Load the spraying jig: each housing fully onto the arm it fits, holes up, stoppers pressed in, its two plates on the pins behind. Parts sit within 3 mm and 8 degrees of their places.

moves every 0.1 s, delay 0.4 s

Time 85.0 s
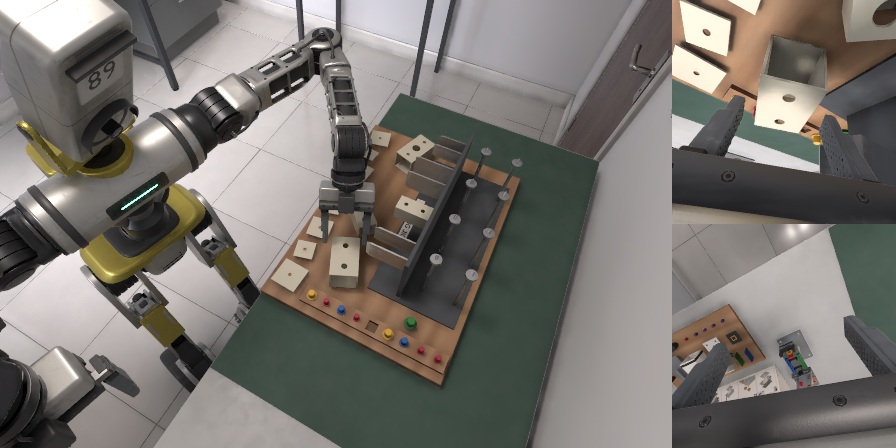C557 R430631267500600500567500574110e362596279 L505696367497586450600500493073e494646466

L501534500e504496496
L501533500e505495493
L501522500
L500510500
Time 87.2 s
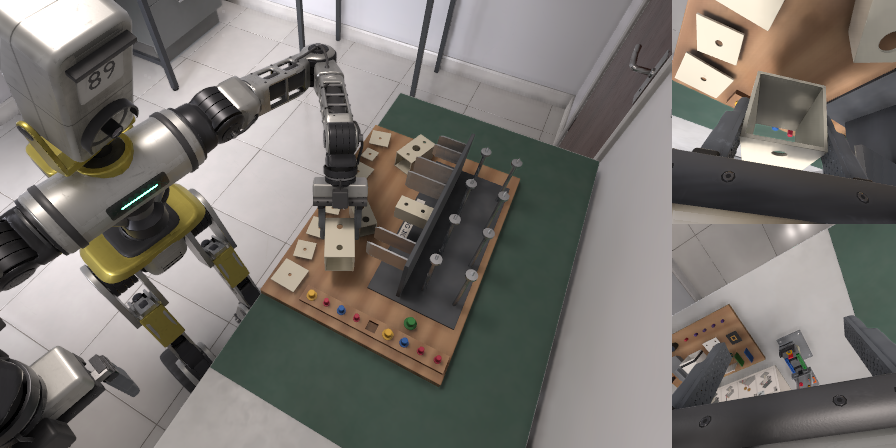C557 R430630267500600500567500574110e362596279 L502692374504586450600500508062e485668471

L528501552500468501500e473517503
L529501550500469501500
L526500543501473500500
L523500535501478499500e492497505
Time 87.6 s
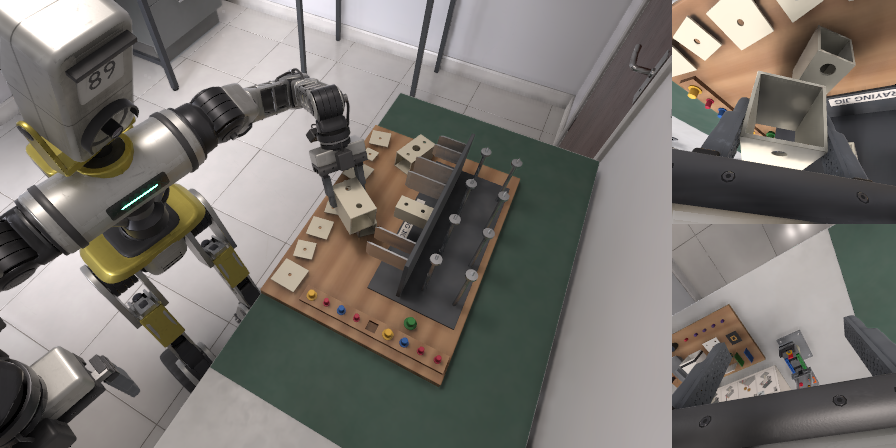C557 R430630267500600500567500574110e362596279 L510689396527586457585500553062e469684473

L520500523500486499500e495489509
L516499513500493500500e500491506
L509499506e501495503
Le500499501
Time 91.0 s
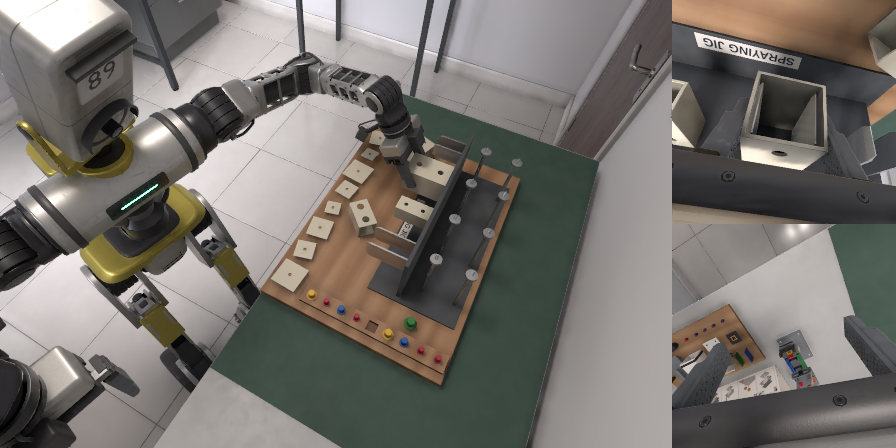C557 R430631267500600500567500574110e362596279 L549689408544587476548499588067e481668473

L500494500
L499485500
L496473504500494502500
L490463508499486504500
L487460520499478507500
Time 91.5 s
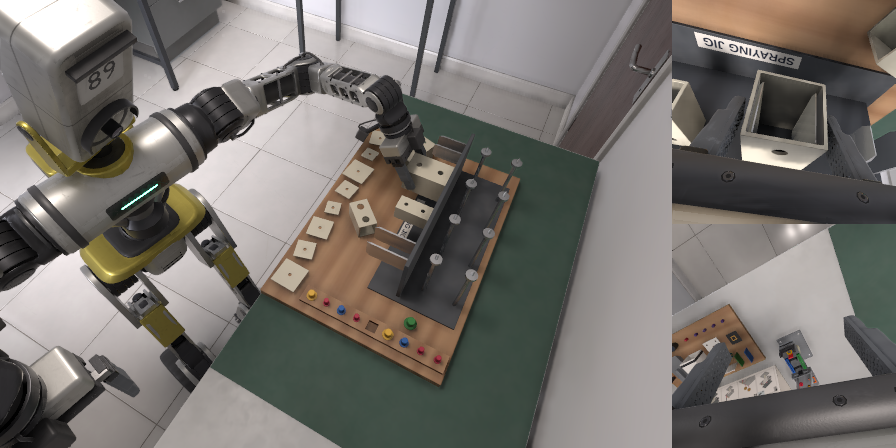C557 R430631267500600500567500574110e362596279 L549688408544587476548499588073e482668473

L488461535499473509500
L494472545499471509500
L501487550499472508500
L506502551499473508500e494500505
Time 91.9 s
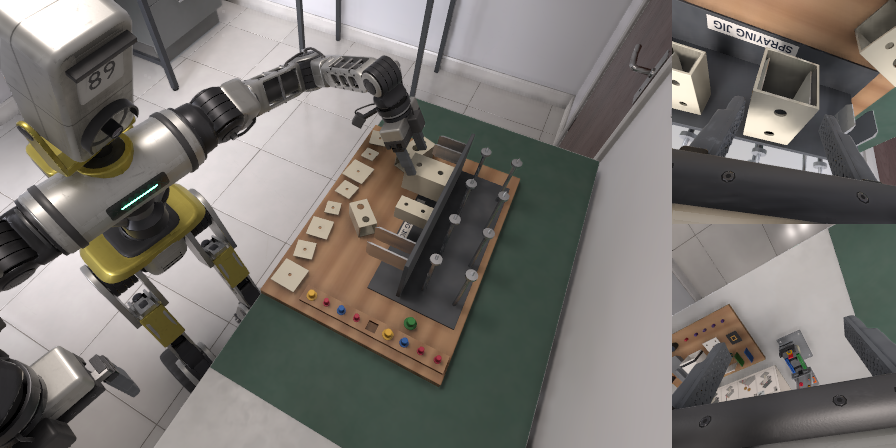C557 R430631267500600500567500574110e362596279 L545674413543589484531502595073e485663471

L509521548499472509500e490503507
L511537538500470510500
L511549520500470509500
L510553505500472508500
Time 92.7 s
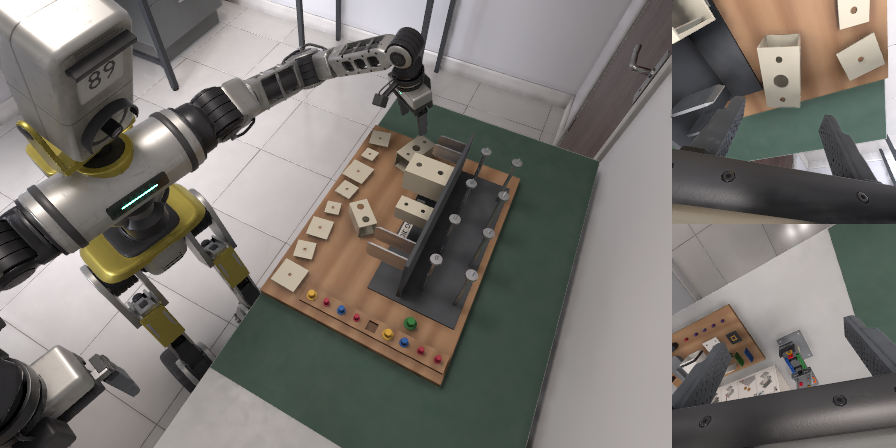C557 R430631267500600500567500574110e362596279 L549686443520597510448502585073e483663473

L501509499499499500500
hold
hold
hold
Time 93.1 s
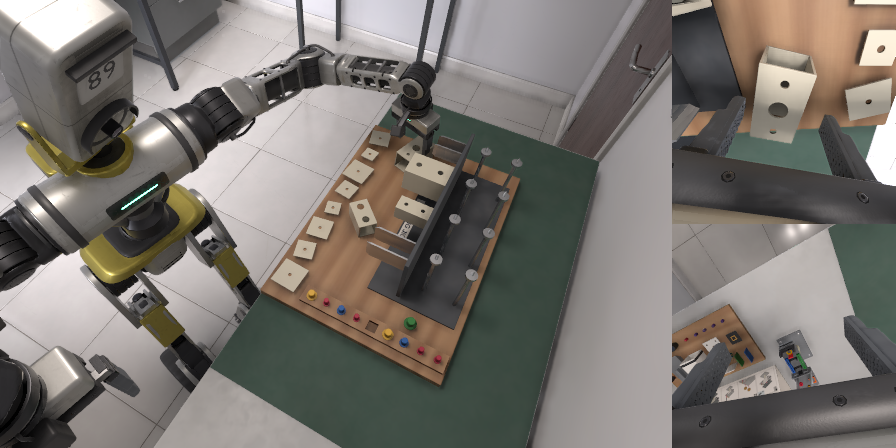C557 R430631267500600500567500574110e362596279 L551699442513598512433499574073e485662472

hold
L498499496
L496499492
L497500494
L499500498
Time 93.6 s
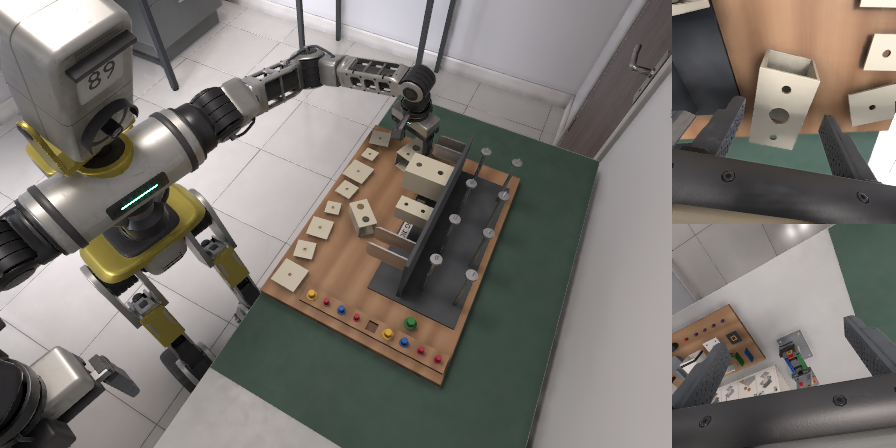C557 R430631267500600500567500574110e362596279 L551700442513598512433500574073e484663472

hold
hold
L502500505
L504500509
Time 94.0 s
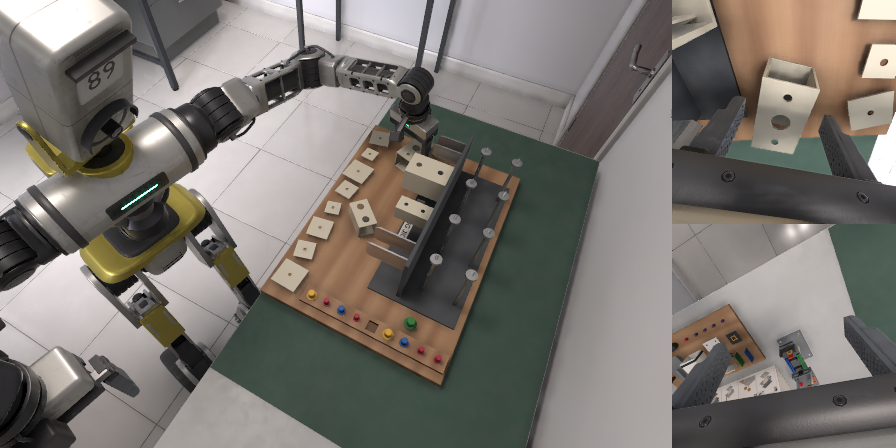C557 R430631267500600500567500574110e362596279 L550699440513598512433500574073e485663472

L503500508
hold
L500500500
hold
hold
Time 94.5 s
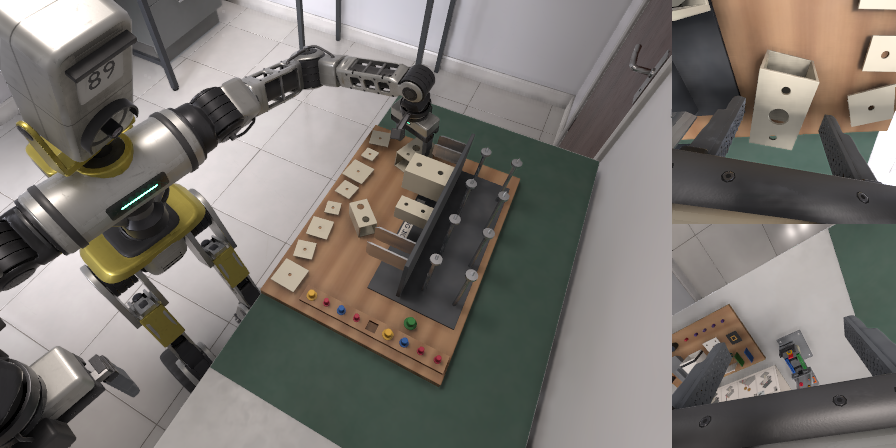C557 R430630267500600500567500574110e362596279 L551699442513599512433500574073e484663472

hold
L501514499e498498502
L501527499
L500528500
L500520500
L500510500
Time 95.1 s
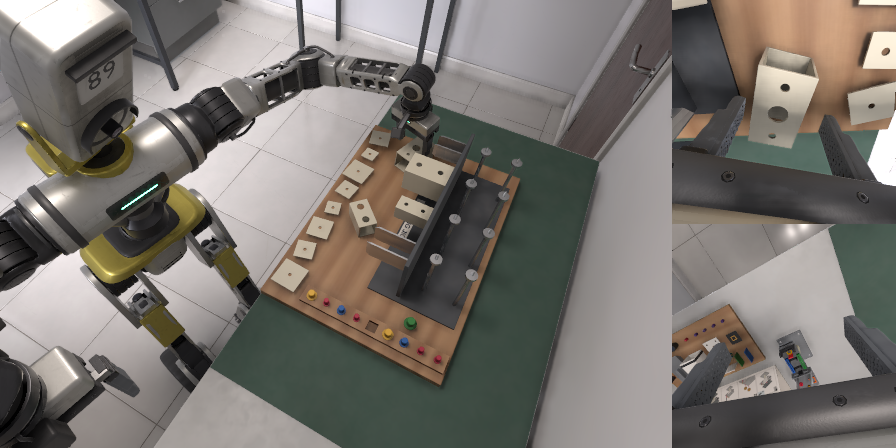C557 R430631267500600500567500574110e362596279 L551701442513598512433500574073e484663473

L500503500
hold
hold
L500500500501500500475
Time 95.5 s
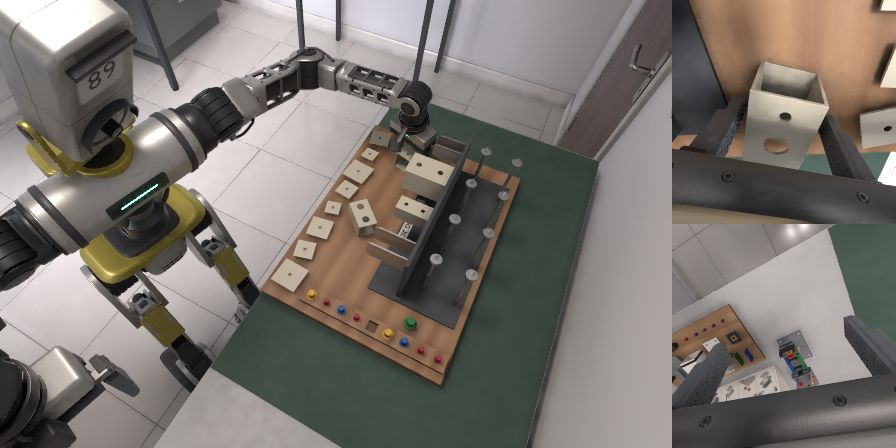C557 R430631267500600500567500574110e362596279 L551710442513598512433500574073e483664473

hold
hold
hold
L500499500
L500492500500500500492
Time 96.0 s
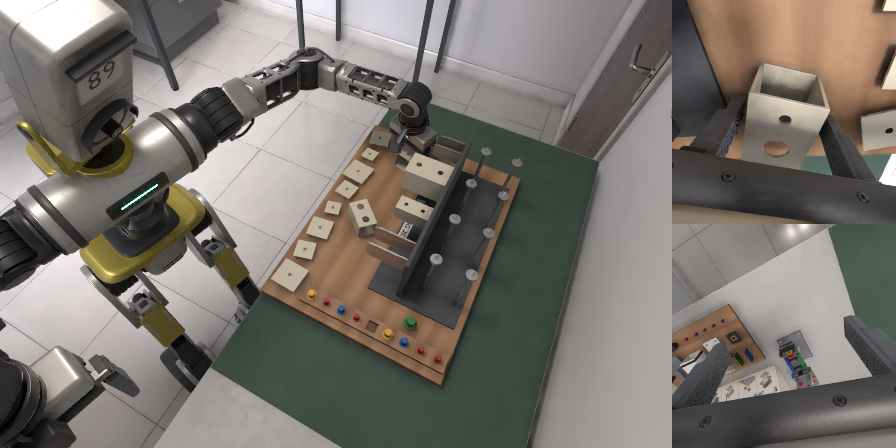C557 R430631267500600500567500574110e362596279 L551710442513598512433500574053e483664473

L498483499500502500500
L487473493500508500500
L475466486500515500500
L466464477500520500500
L461466469500524500500e495498504
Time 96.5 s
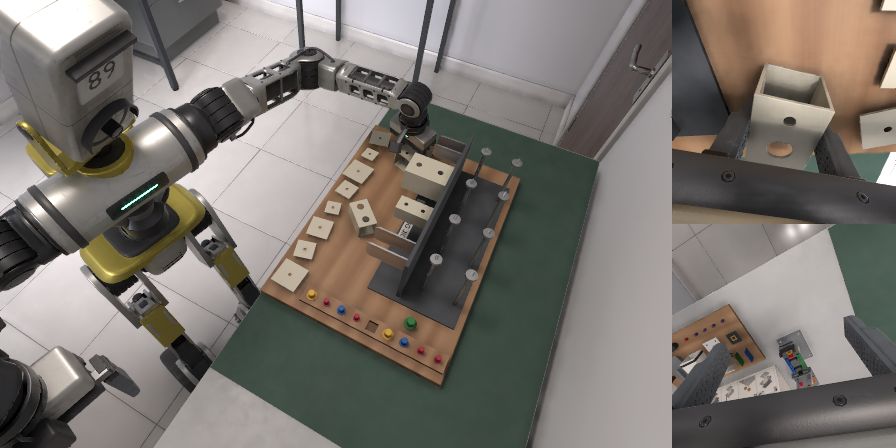C557 R430631267500600500567500574110e362596279 L551708442513598512433499574053e483664473

L458476460500526501500e499492503
L458487452500526501500e505488500
L460495447500526501500
L461499446500526501500
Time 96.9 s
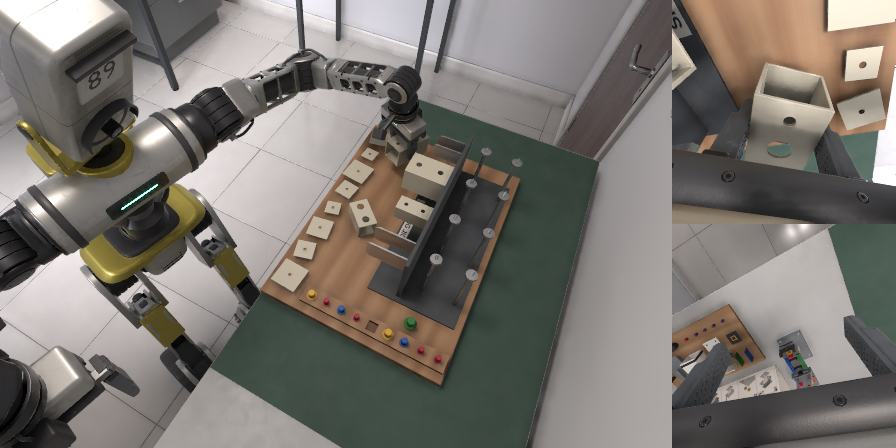C557 R430630267500600500567500574110e362596279 L540694435516598509452500588053e480666474

L461500445499526501500
L461500444499526501500
L464500444499526501500
L468500444499525500500
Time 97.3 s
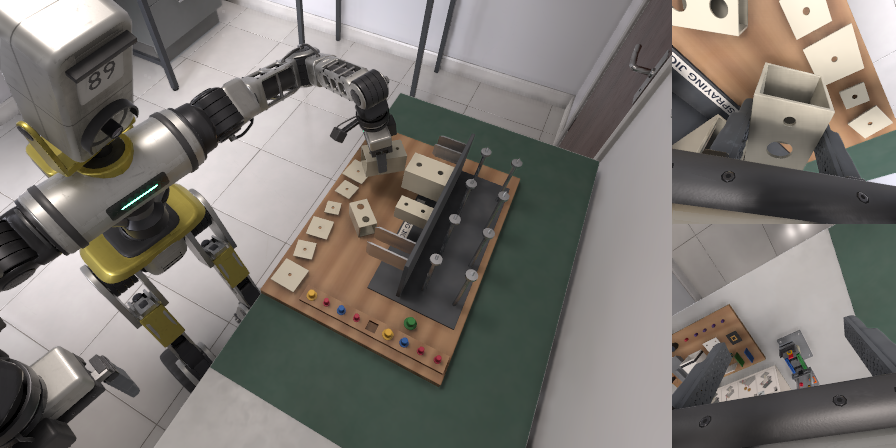C557 R430631267500600500567500574110e362596279 L523689414518598503489499599053e485660473

L478500448499522500500
L489500455500518501500
L499501466499511501500
L504500477499506501500
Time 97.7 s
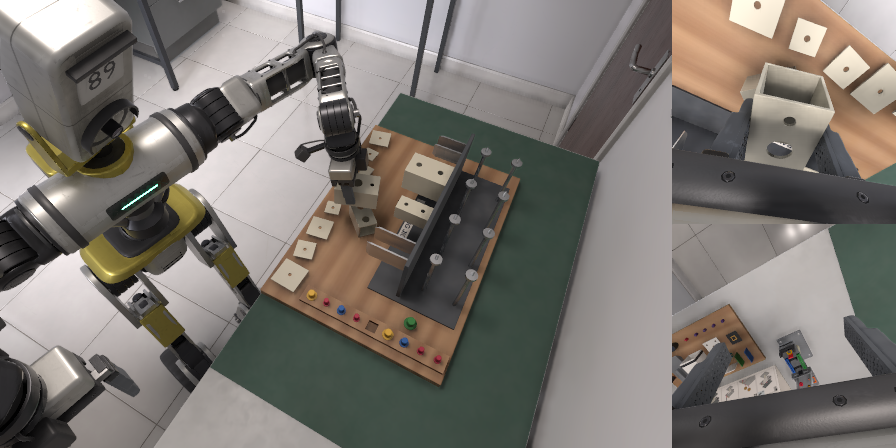C557 R430630267500600500567500574110e362596279 L507689391518598496527499596053e496642463

L504500488
L502500495
hold
hold
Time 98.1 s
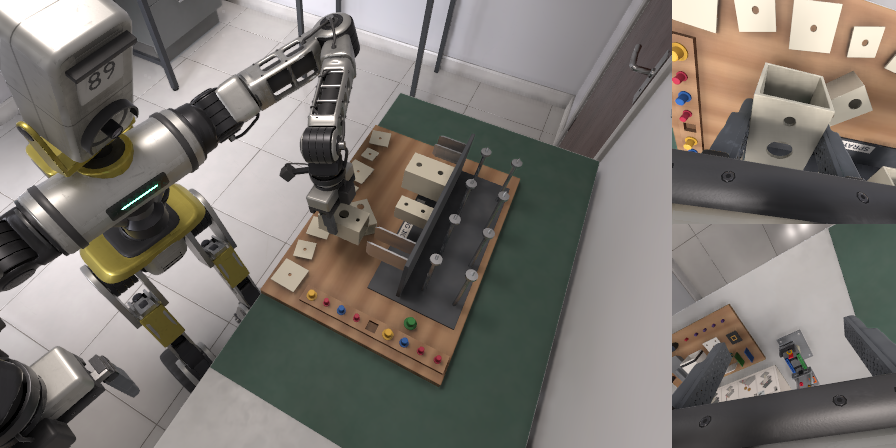C557 R430631267500600500567500574110e362596279 L503689374516598492547499588053e502628449

L503500499500499500500
L507500497
L511500494500499500500
L515500492
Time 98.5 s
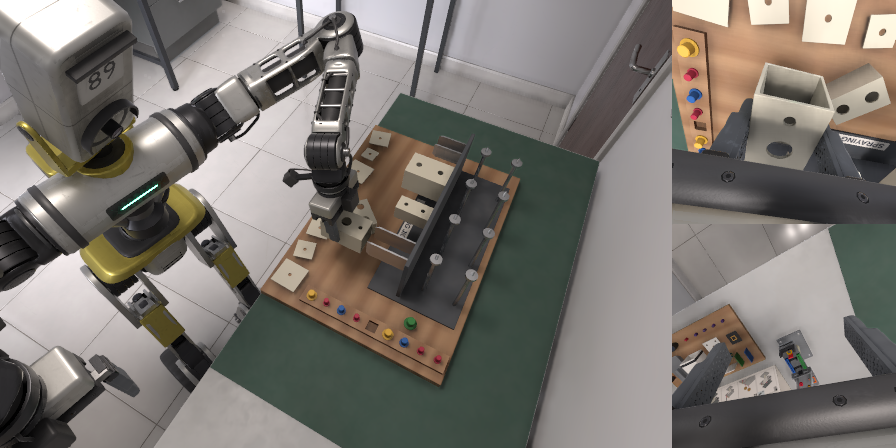C557 R430630267500600500567500574110e362596279 L504689372515599492548500587053e503628448

L519500490e504499491
L521500489e505499489
L522500488e505497487
L522500488e504496486
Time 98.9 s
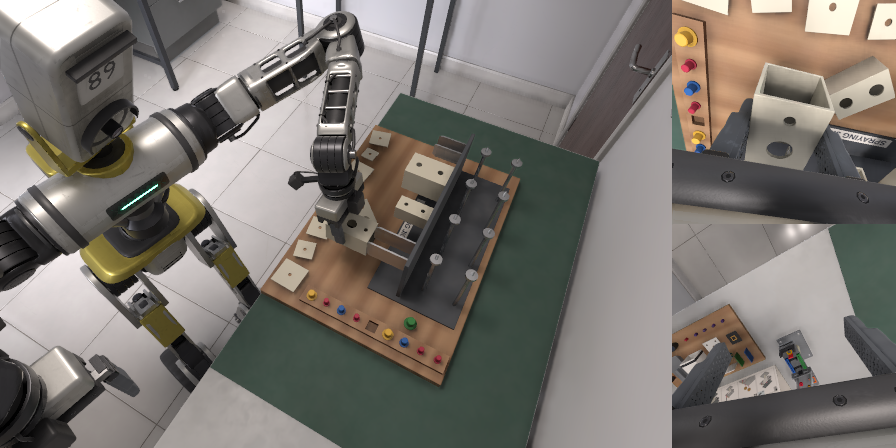C557 R430631267500600500567500574110e362596279 L508689370515599492547500588053e503626446

L522500488
L522500488
L519500490e501490486
L514500493
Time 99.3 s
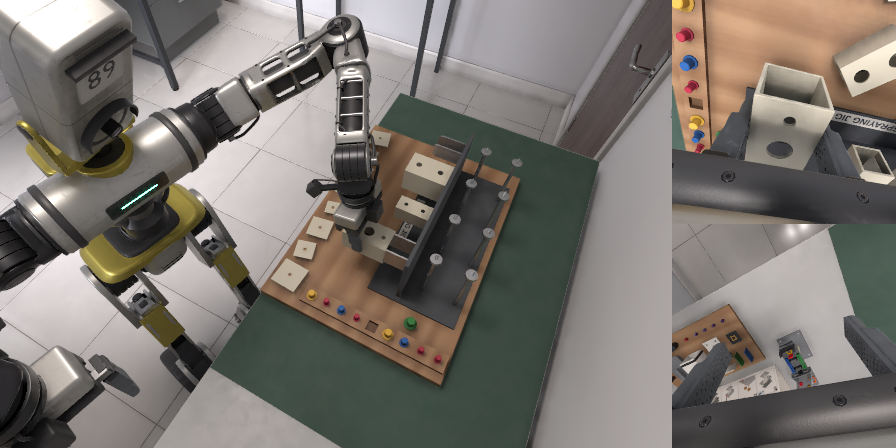C557 R430631267500600500567500574110e362596279 L518689365515599492547500588053e505625440

L507500496
hold
hold
hold
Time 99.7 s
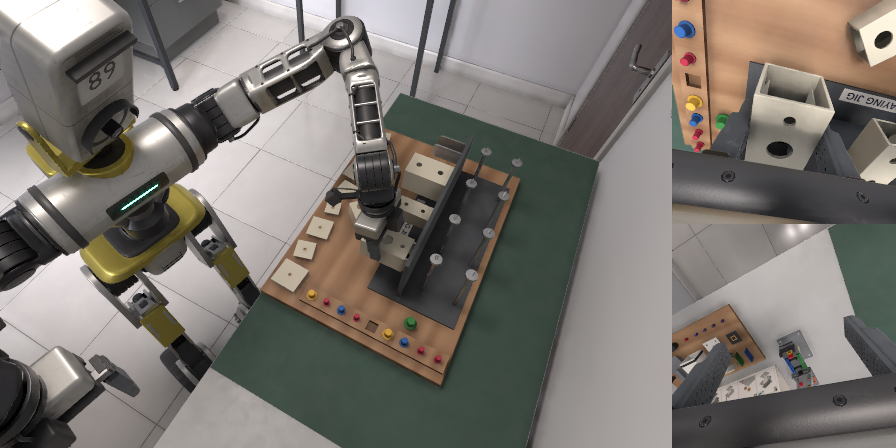C557 R430631267500600500567500574110e362596279 L526689360515599492547500588053e506622435

L501500499
hold
hold
hold
L501500499500500500511
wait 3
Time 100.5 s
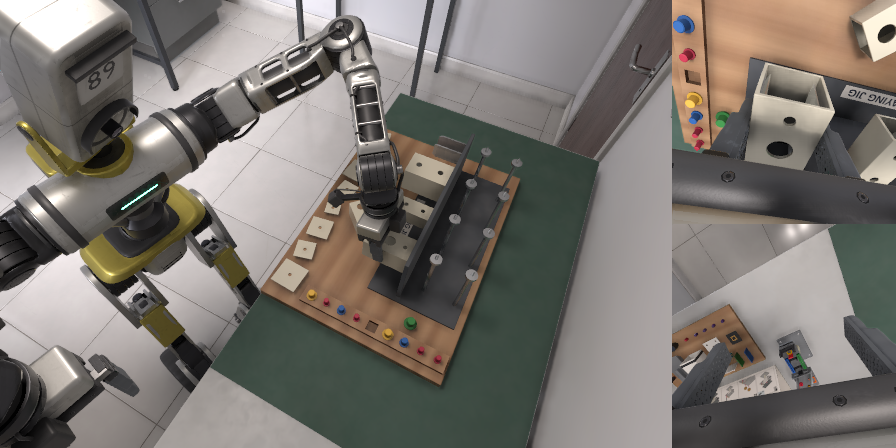C557 R430630267500600500567500574110e362596279 L526689360515599492547500588053e506622435

hold
hold
L499496501
L499487501
L500475500
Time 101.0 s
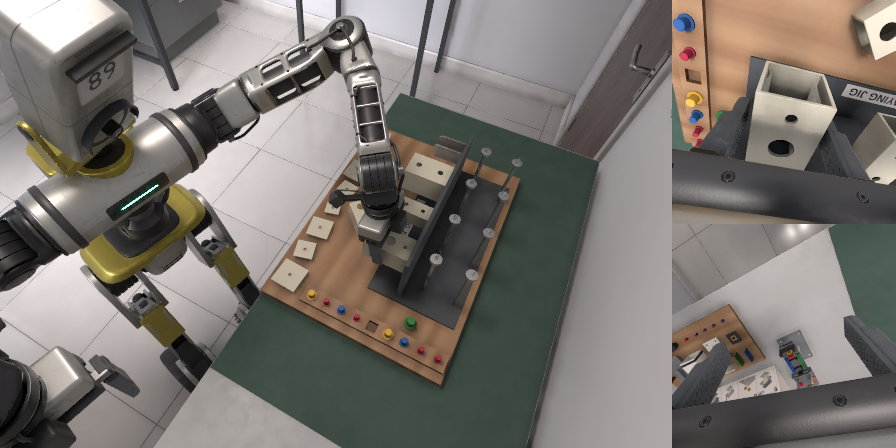C557 R430630267500600500567500574110e362596279 L526689360515599492547500588064e506622435

L500461501
L498454508500504500500
L492459525500515500500
L489479539500524500500
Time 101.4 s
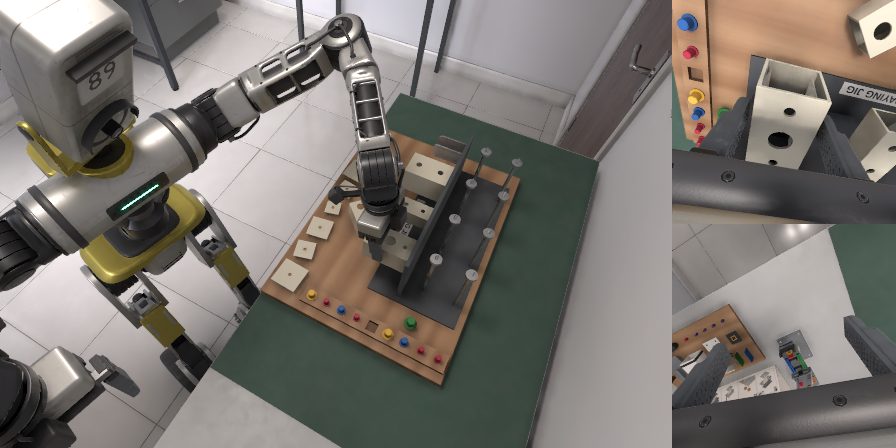C557 R430630267500600500567500574110e362596279 L526684360515599492547500588064e505621435

L488513545500528500500
L489541544501528500500
L489553538501527500500
L490553532500526500500
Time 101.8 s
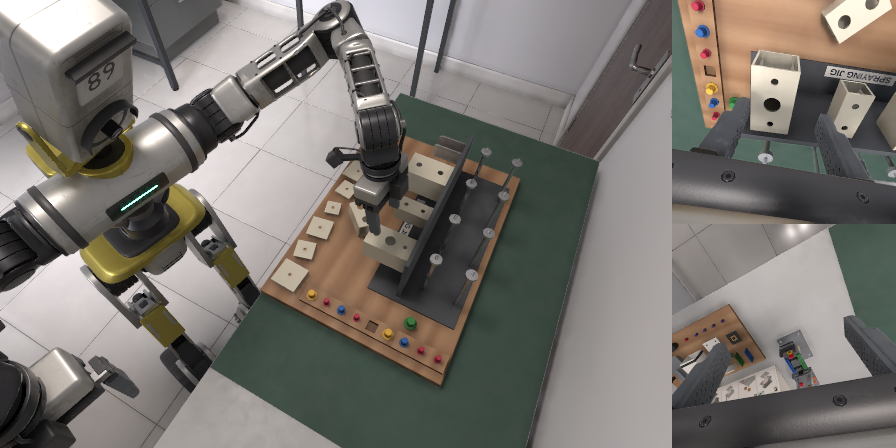C557 R430631267500600500567500574110e362596279 L523668370514598489564500577064e501621446

L492548527500523500500
L494539521500518500500
L496529513501510500500
L497519507501504500500
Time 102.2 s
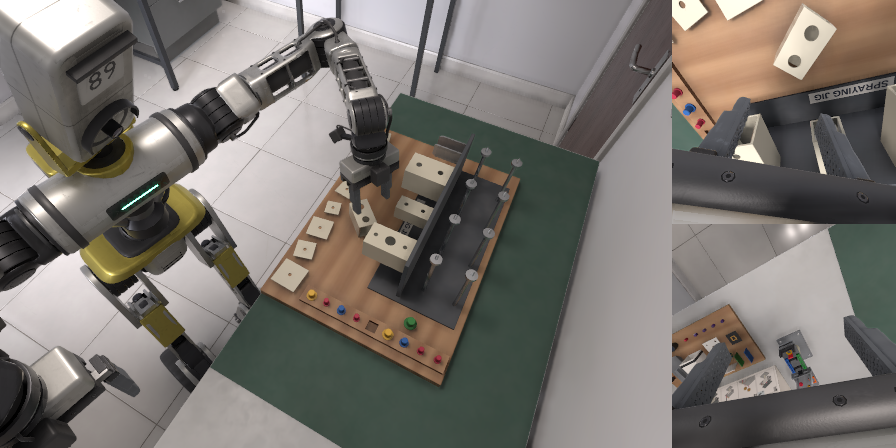C557 R430630267500600500567500574110e362596279 L519688386508598484589500546064e495644464

L499509503
hold
hold
L501511500500500500493e500496501
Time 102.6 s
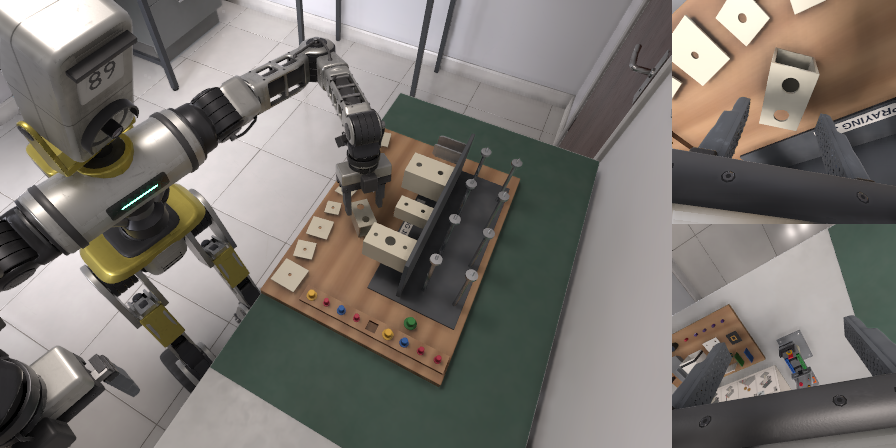C557 R430631267500600500567500574110e362596279 L517701393505598483596500529064e489655470

L501522500
L501524500
L501518499
L500510500
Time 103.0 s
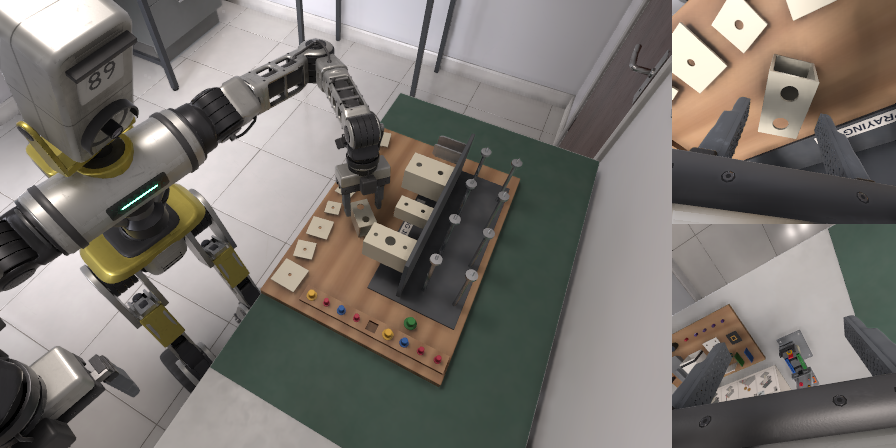C557 R430631267500600500567500574110e362597279 L517703393505598483596500529057e489655470

L500503500
hold
hold
L500500500500500500482
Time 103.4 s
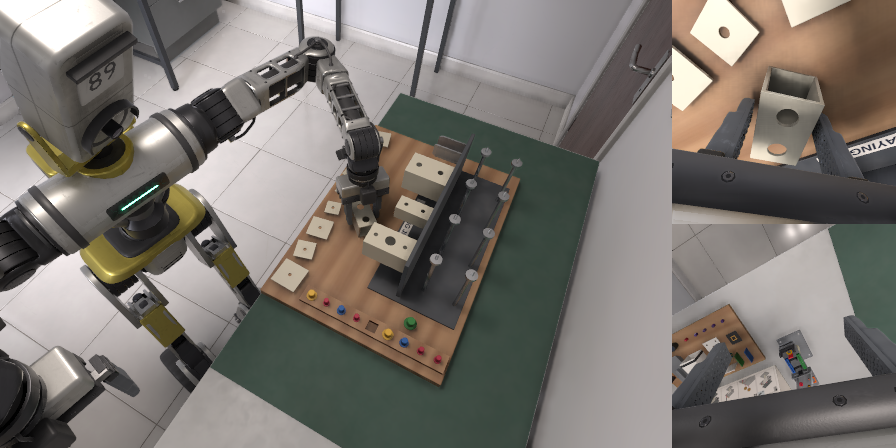C557 R430630267500600500567500574110e362597279 L517711393505598483596500529057e489655470

hold
hold
hold
L500496500500500500492
L500488500
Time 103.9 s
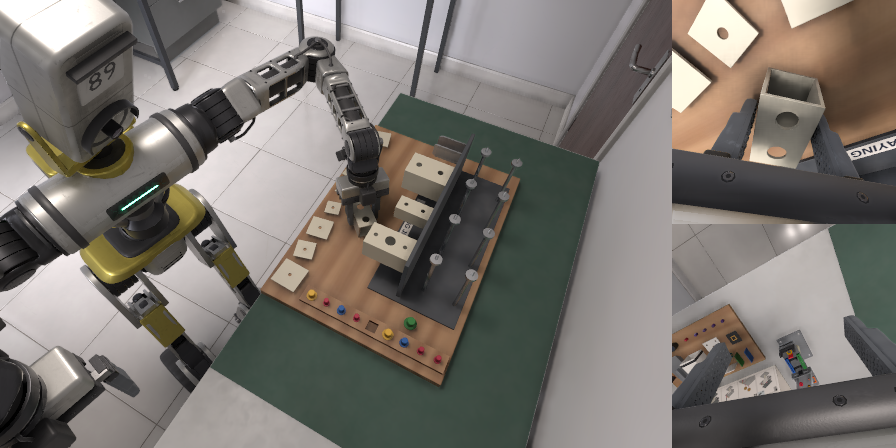C557 R430631267500600500567500574110e362597279 L517712393505598483596500529044e489655470

L501480507500497500500
L503473519500491500500
L506468529500486500500
L509467535500483500500
L512470538501482501500
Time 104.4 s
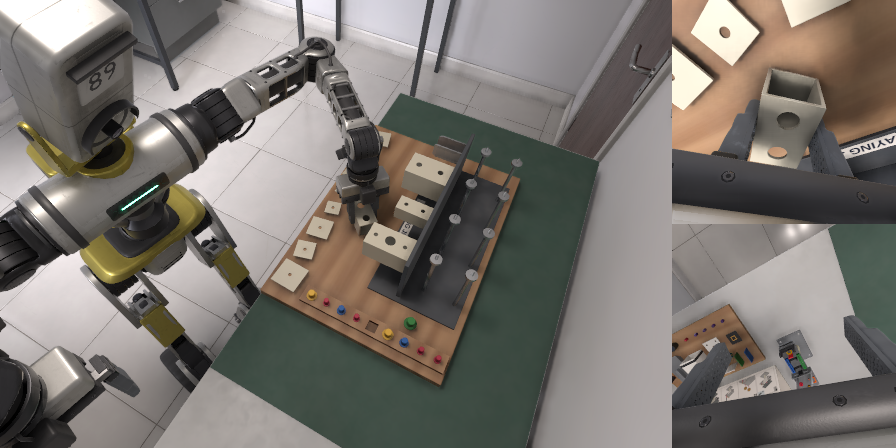C557 R430631267500600500567500574110e362597279 L517708393505598483596500529044e488656471

L517476541501482501500
L523484542501482500500
L528493542500481500500e491505504
L532498541500481500500e494495505
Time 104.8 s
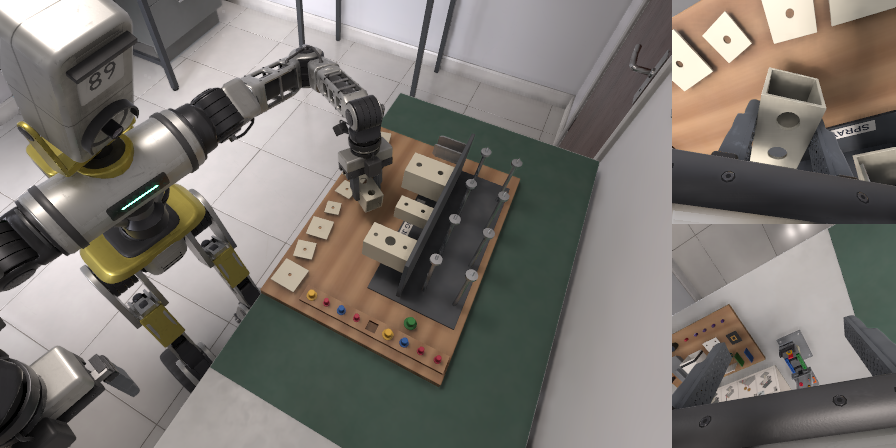C557 R430631267500600500567500574110e362597279 L520695406509598484587500549044e481666474

L536500538501481500500e500490503
L538500532501482499500e507488499
L538500525501484499500
L533500517501488499500
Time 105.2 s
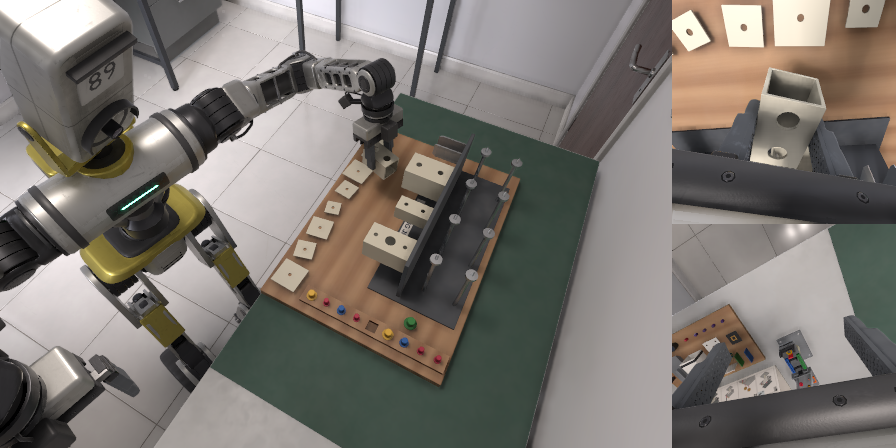C557 R430630267500600500567500574110e362596279 L530689424512598487571501570044e477668476

L526500508501493499500
L517500502
L508499500
hold
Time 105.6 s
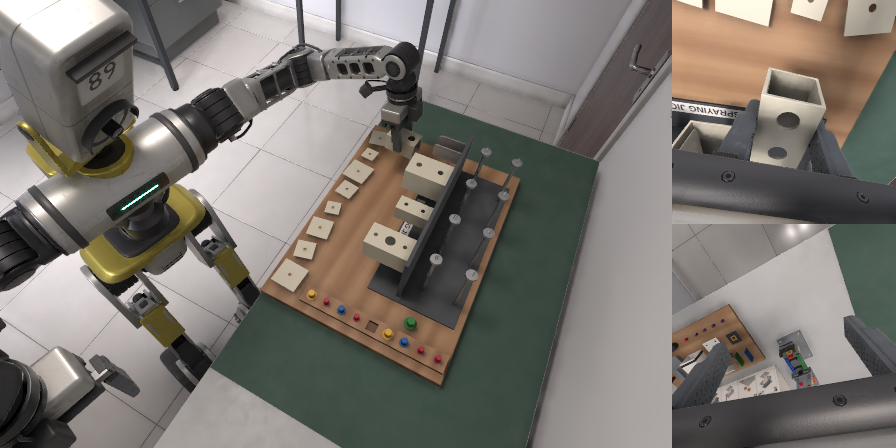C557 R430631267500600500567500574110e362597279 L546689436514599491552501586044e481663475

hold
L500500500
L501500499
L504500497
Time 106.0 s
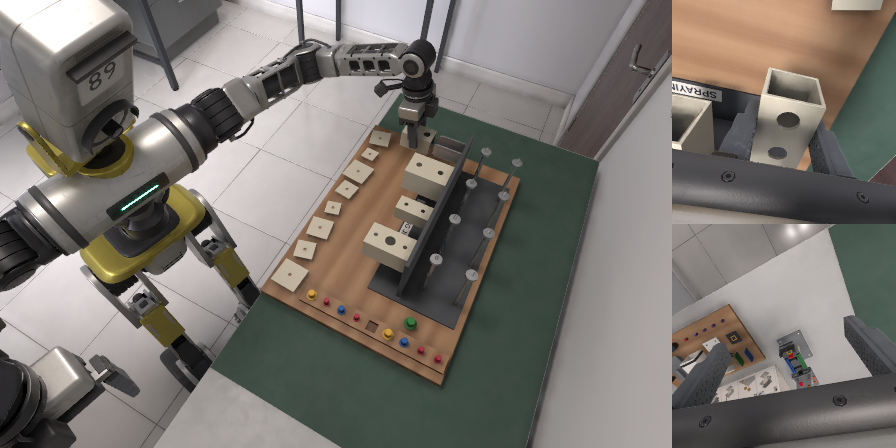C557 R430630267500600500567500574110e362597279 L552689438515599492548500588044e484660474

L508500495500499500500
L512500493
L516500492
L521500489
L523500488
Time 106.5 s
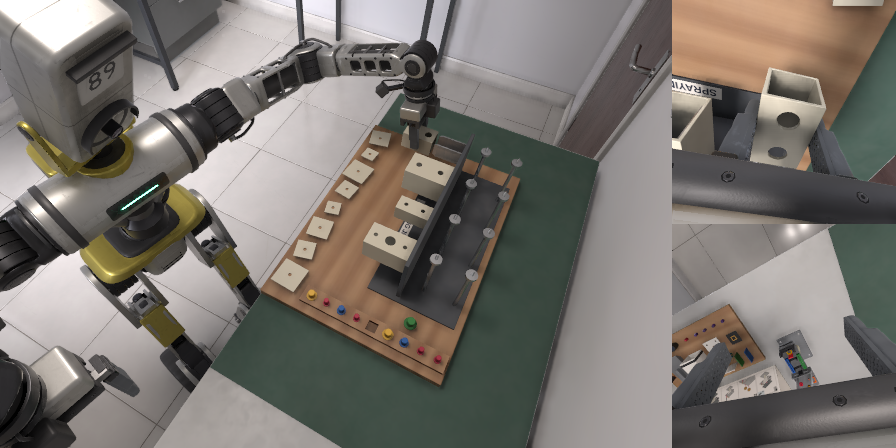C557 R430630267500600500567500574110e362597279 L553689436515598492548500588044e485659473

L523500488
L520500489
L516500491
L511500494
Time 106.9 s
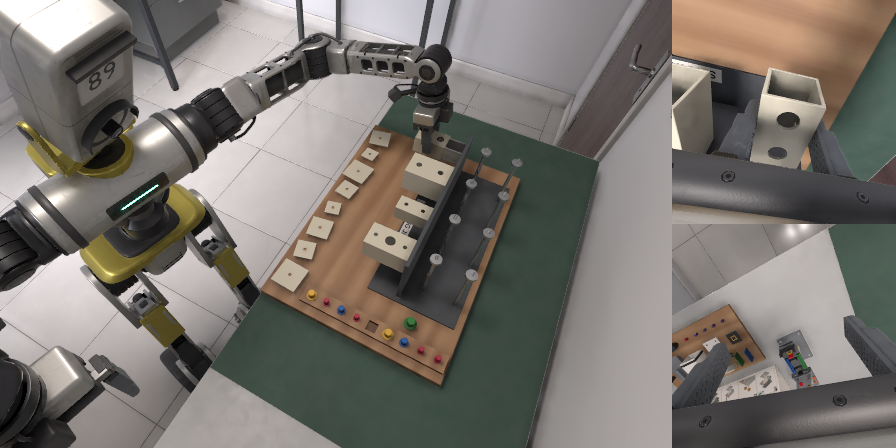C557 R430631267500600500567500574110e362597279 L562689432515599492548500588044e491651469

hold
hold
hold
L501500500500500500500
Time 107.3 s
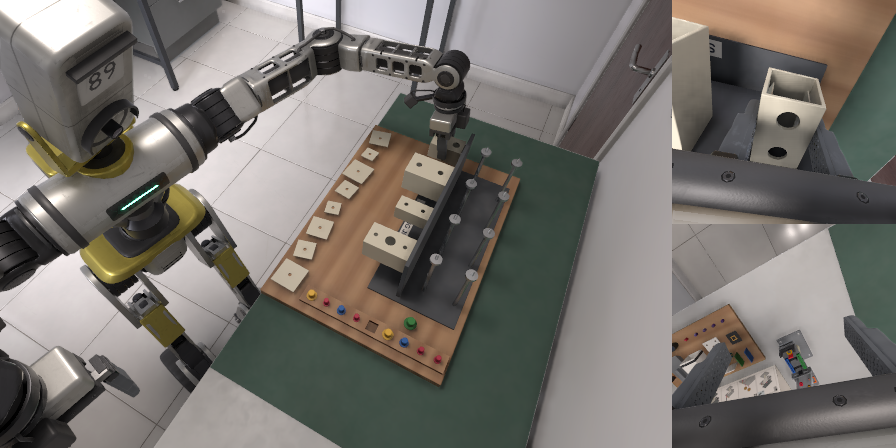C557 R430631267500600500567500574110e362597279 L569689428515599492548500588044e496645463

hold
hold
hold
L501501499500500500512
L501500499
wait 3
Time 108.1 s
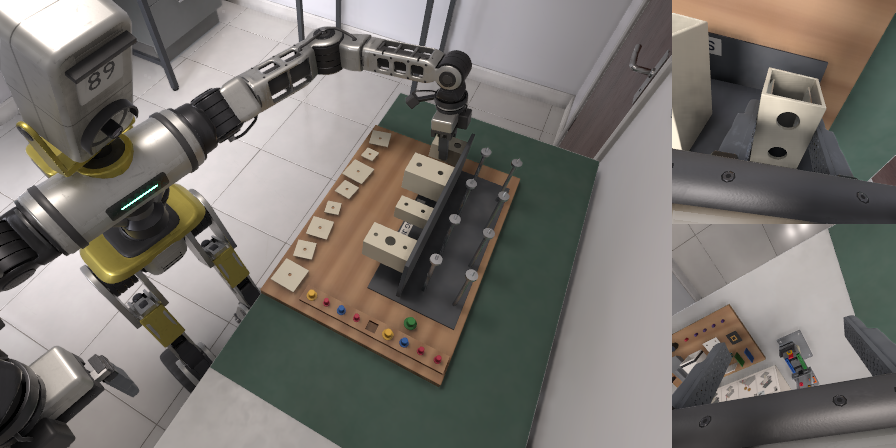C557 R430630267500600500567500574110e362597279 L569689428515598492548500588055e496644463

hold
L499499501
L499492501
L499483500
L493470503
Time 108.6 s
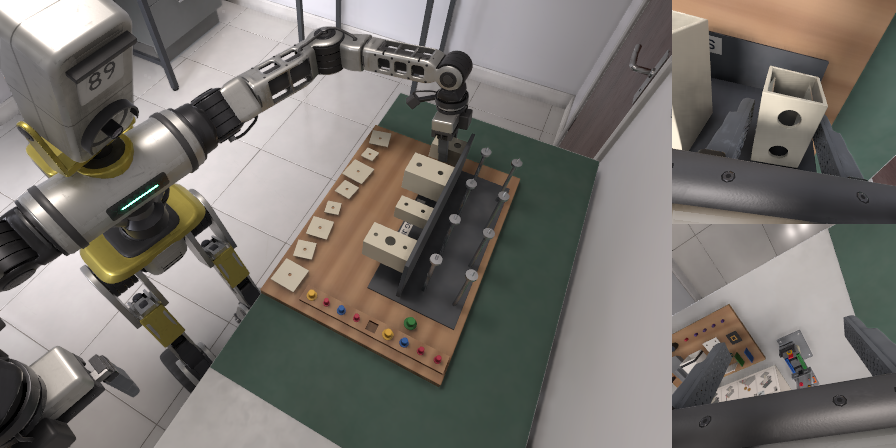C557 R430631267500600500567500574110e362597279 L569689428515599492548500588056e496644463

L485459508500500501500
L479450512
L476446513501500502500
L480460509
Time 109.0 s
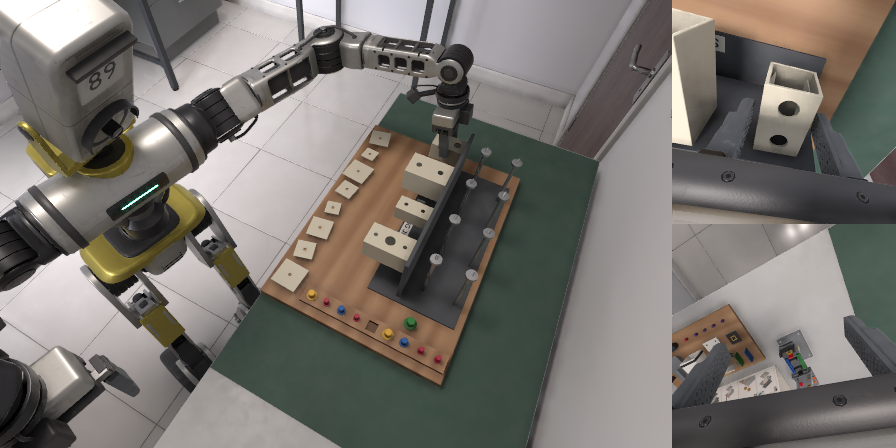C557 R430631267500600500567500574110e362597279 L568682429515599492548500588056e496644463

L487480503
L492493500501500501500
L493495499
L492495499
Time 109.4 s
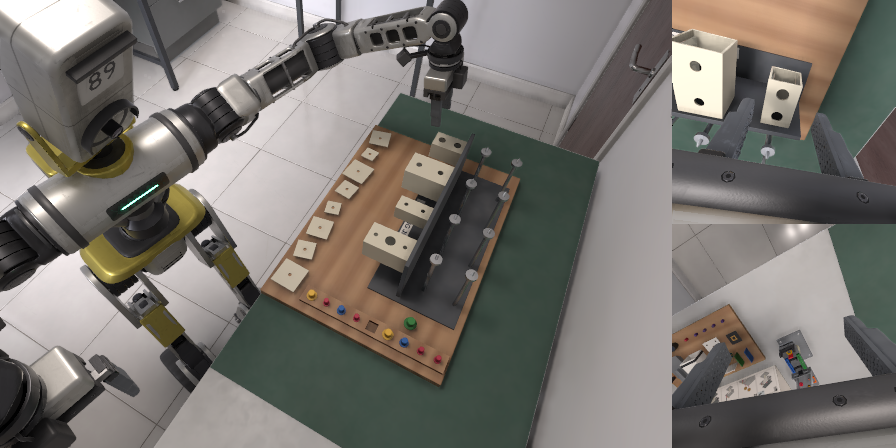C557 R430630267500600500567500574110e362597279 L559661433514599493548500588056e494642465

L492495498
L493495498500500501500
Re500500500 L493494498e497493502
L493494498e495490504
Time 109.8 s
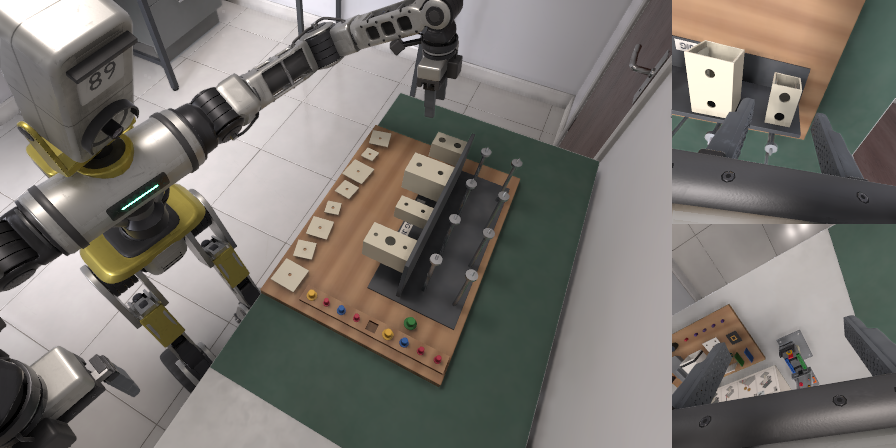C557 R430631267500600500567500574110e362597279 L555659433513599493548499588056e494643465

L491493499e494489505
L490493500e493492506
L491494500500500501500e495493504
L491497499e495497504
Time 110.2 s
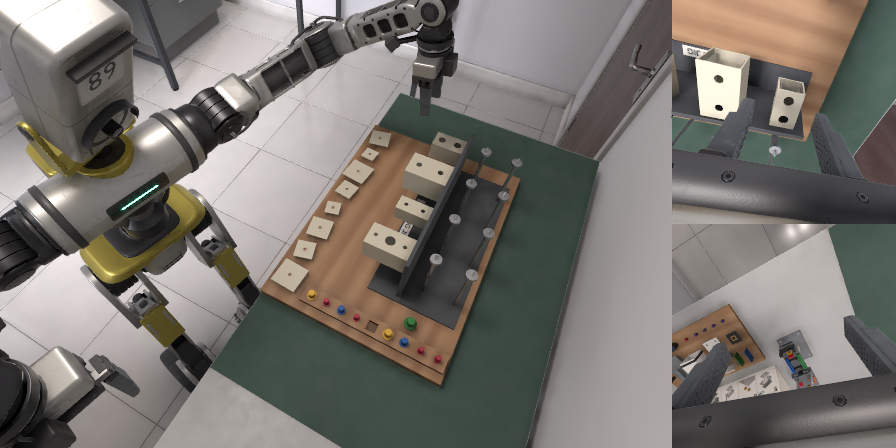C557 R430631267500600500567500574110e362597279 L552657432512599494548500588056e493641466

L489505494e498504503
L487509490e498508504
L486511488501500501500e494503506
L486511489
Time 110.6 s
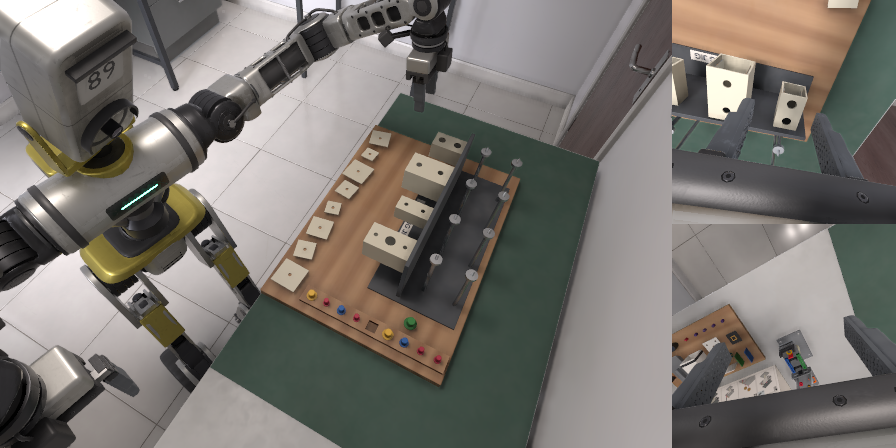C557 R430631267500600500567500574110e362596279 L548654432512599494548500588056e491639468

L486512489
L483515486e483481510
L474526477500500501500e481476509
L465534467501500502500e489487505
